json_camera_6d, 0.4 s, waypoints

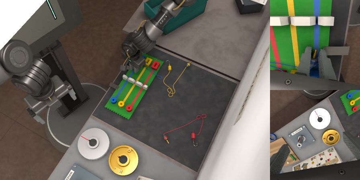R -244 56 846, 5 44 90, 75 -61 26, 110. L -3 -104 1323, 4 44 90, -73 -59 33, 16. Base. Camera 1166, -5 -44 -90
{"right": {"position": [-0.244, 0.056, 0.846], "rotation": [-0.662, -0.659, 0.357, 0.749, -0.610, 0.260], "gripper": 0.110}, "left": {"position": [-0.003, -0.104, 1.323], "rotation": [-0.679, 0.671, -0.298, -0.733, -0.594, 0.331], "gripper": 0.016}, "base": [0.000, 0.000, 0.000]}

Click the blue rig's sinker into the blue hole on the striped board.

{"right": {"position": [-0.244, 0.056, 0.846], "rotation": [-0.662, -0.659, 0.357, 0.748, -0.610, 0.260], "gripper": 0.110}, "left": {"position": [-0.003, -0.103, 1.323], "rotation": [-0.679, 0.671, -0.298, -0.733, -0.595, 0.331], "gripper": 0.002}, "base": [0.000, 0.000, 0.000]}
